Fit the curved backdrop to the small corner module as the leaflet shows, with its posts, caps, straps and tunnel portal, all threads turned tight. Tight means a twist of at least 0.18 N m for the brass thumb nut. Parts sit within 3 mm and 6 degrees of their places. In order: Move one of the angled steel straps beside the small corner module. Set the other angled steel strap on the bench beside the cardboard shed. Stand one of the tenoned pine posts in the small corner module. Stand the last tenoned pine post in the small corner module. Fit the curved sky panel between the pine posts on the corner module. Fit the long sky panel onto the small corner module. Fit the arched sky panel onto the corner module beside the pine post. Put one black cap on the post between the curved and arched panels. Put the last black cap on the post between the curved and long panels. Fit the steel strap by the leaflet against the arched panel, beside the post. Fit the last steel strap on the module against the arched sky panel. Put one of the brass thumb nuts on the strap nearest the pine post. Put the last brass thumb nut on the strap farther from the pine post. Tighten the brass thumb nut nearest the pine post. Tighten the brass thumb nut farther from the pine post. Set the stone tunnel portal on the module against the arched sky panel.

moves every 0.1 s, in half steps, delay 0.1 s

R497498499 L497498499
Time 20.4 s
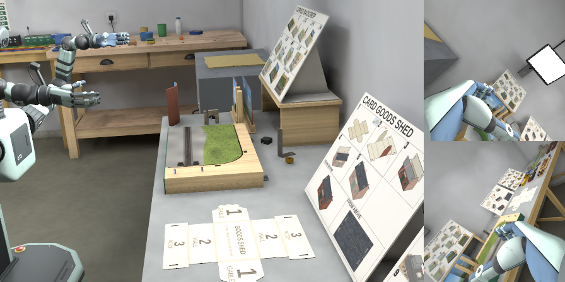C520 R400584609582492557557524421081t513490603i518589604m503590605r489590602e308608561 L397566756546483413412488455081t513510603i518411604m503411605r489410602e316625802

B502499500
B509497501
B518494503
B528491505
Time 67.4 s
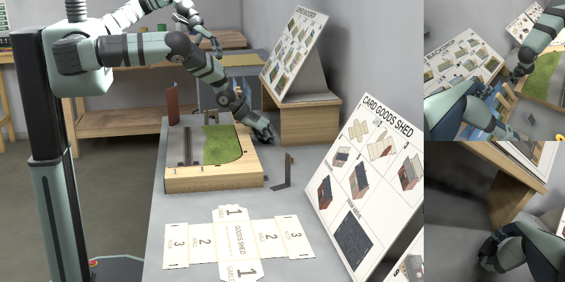C520 R539640631526594523581491442026t513517604i520555605m506555605r491534554e470554599 L489579687488595471407500538081t513510603i518411604m503411605r489410602e428535761

Ri500494499r500500498
Rr500500498
hold
Rr500500498
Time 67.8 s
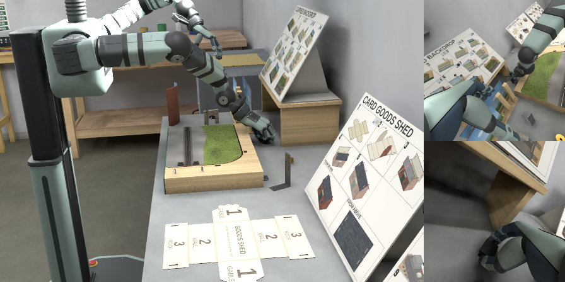C520 R539640631526594523581491442025t513517604i520555606m505555605r491534550e470554599 L489579687488595471407500537081t513510603i518411604m503411605r489410602e427535761

Lr500501500
Li501500500m501500500r500517501
Ri499494498r500501498 Li502500500r501544490
Lm502500500r502554465
Lr502539456
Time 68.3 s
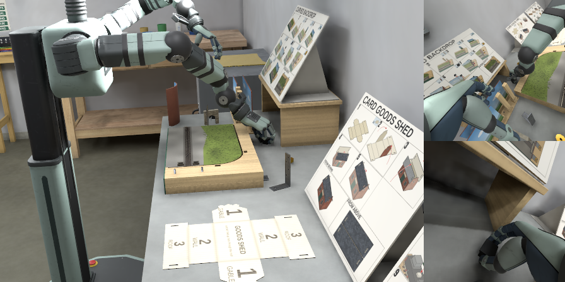C520 R539640631526594523581491442025t513517604i520555605m505555605r491535548e470554599 L489579687488595471407500537081t513510603i519411604m504411605r490451593e427535761

hold
Rm500495499r500501499 Lr501502485
Lr500501494
R497496497 L498502496502500499500t500499500i500504501m500502500r500500496
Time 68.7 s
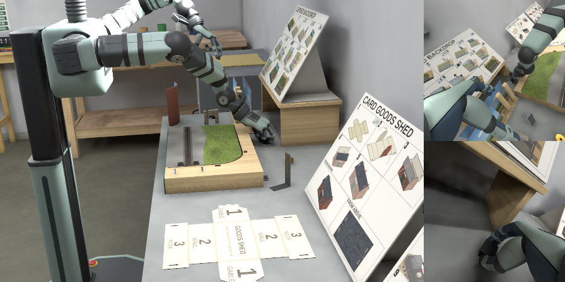C520 R539640631526594523581491442025t513517604i520555605m505555605r491536547e470554599 L489579687488595471407500537081t513511603i520411604m505411605r492467559e427535761

R495474498500496500500 L497518488505496496500t500495501i500508501m500505500
R492448492500492500500t500511498i499495499r500501500e499464472 L494538481510492492500t500492501i500511501m500508500
R480438467500484500500t501509498i499496499m500496498 L492558471515486489500t500490501i500511500m500510500
R467442440501474502500 L492570464517482489500t500489500i500511500m500511500
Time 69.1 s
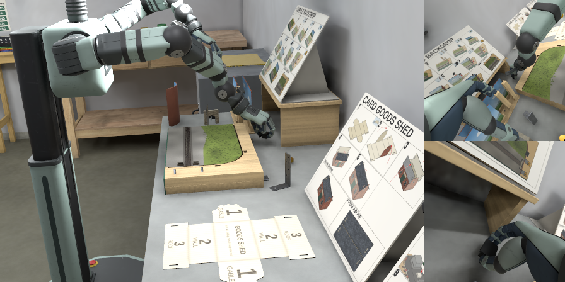C520 R537632628525594524585491447026t513517604i520556605m505555605r491536547e469546591 L489587684495597478405502532070t513503604i520422606m505418605r492467556e431534759

R462452418502470504500i499495499 L492578460521482487500t500489500i500511500m500512500
R460460404502470504500t501511498 L492582460521482489500t500488500i500511500m500512500
R460464402501470502500t501512498i499494499m500495499 L494578464520482490500t500488500i500511500m500512500e577504414
R461466406501470502500t501509499i500495499m500496499 L493572468518482491500t500488500i500511500m500512500e574514411
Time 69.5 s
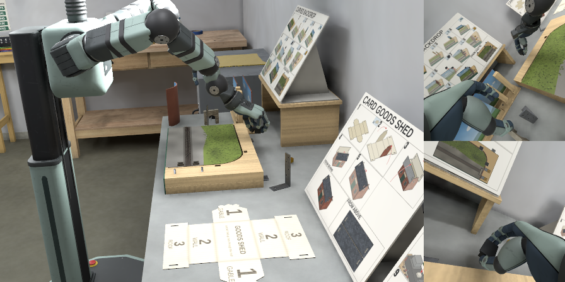C520 R528623609517594529594493468026t513518604i519556605m505556605r491537547e461534565 L488605677504600493402506519043t513490605i520435605m505432605r492467556e446534745

R460466404499470503500 L494558481512488493500t500489500i500505500m500511500
R459464406499472503500e423494402 L496540491507496495500t500491500i500505500m500505500
R458464409499472503500 L497522499t500497500i500503500m500505500
R458464409499470503500 Lt500497500
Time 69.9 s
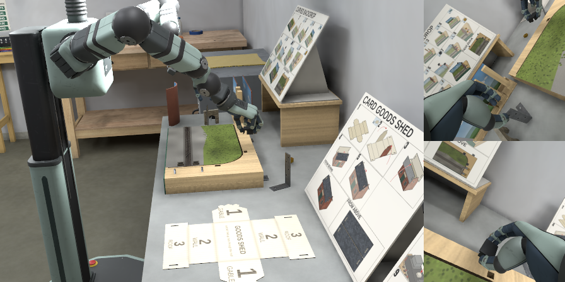C520 R519615589508594532599495489026t513517605i520555606m505556605r491537547e443531543 L488615674508600500401508515024t513479605i520443606m505442605r492467556e454537735

R460464408499470503500 Lt500493498i500505499m500505499r500500499
R461466406497470503500 Lt500499500i500501500m500501500r500499500
R461466406497470503500t501510498 Lt500496499i500502499m500502499
R460466408499470503500t501512497i499494498m500495498 Lt500502501i500498500m500499500
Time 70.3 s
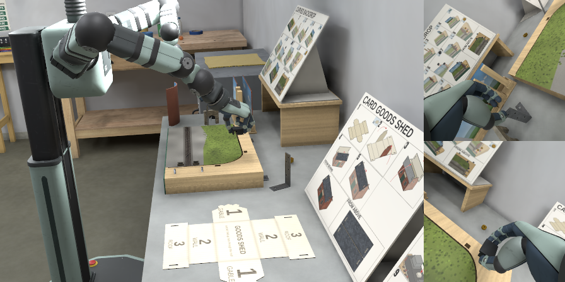C520 R510608568499594533599497513026t513517605i520555606m505556605r491537547e426533530 L488615674508600499401508515018t513476604i520446605m505445605r492466555e454537735

R459466411499470503500t501513497 Li500499500
R459466411497470503500m500494498e469504487
R460466413497472503500 Lr500501500
R462466418496474502500
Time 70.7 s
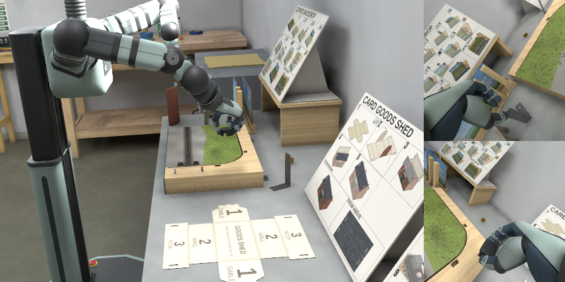C520 R502601548490595531594498535025t513518604i520555605m506555605r491537547e417534526 L488615674508600499401508515020t513477605i520445605m505445605r492466556e454537735

R469472435498478501500
R477478453498482501500
R486488477t501510498m499495498
Rt501509499i499495499m499496499
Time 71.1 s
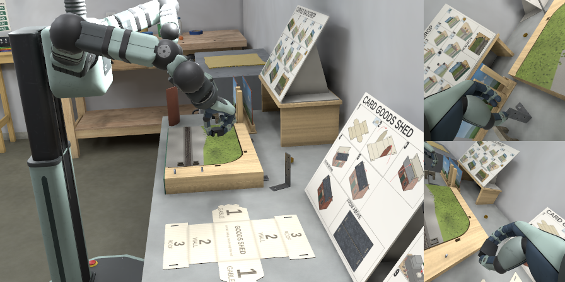C520 R497597537486595529589499546025t513518604i520555605m506555605r491537547e417531527 L488615674508600499401508515020t513477605i520445605m505445605r492467556e454537735

R496498502
hold
hold
hold
R498498505 L497500503
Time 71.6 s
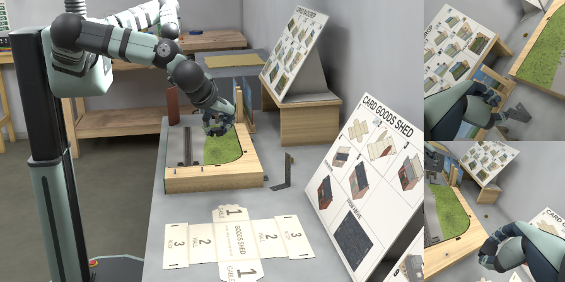C520 R497597537486595528589499546026t513517605i519556605m505555605r491537547e417531527 L488615674508600499401508515020t513477605i520445605m505445605r492467556e454537735

R496500506
hold
hold
hold
R497496503 L498516505498502501500
